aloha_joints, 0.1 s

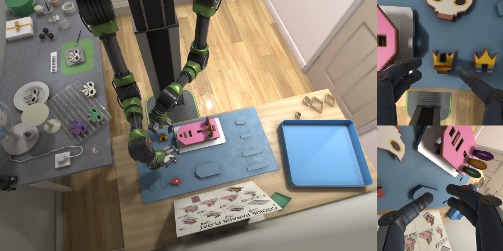R joints -5 29 84 11 -98 -117, 624 -52 176, -19 69 -70, -59 49 64, 20, tips 0 -19 146, 12 18 146, -12 18 146. L joints -39 2 109 21 -75 121, 452 -90 88, 32 1 -95, -3 -100 -2, 55, tips 0 37 145, 12 -35 147, -12 -35 147. Torso joints 703. Base. Camera 904 -37 1172, -38 8 -92, 23 97 -1
[-0.681, 0.038, 1.908, 0.369, -1.302, 2.114, 0.44, 0.000, 0.037, 0.145, 0.012, -0.035, 0.147, -0.012, -0.035, 0.147, -0.094, 0.510, 1.475, 0.192, -1.719, -2.035, 0.16, 0.000, -0.019, 0.146, 0.012, 0.018, 0.146, -0.012, 0.018, 0.146, 0.703, 0.000, 0.000, 0.000]

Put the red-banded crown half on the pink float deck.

[-0.669, 0.052, 1.851, 0.397, -1.267, 2.153, 0.44, 0.000, 0.037, 0.145, 0.012, -0.036, 0.147, -0.012, -0.036, 0.147, -0.094, 0.509, 1.476, 0.192, -1.719, -2.035, 0.16, 0.000, -0.020, 0.145, 0.012, 0.018, 0.146, -0.012, 0.018, 0.146, 0.703, 0.000, 0.000, 0.000]
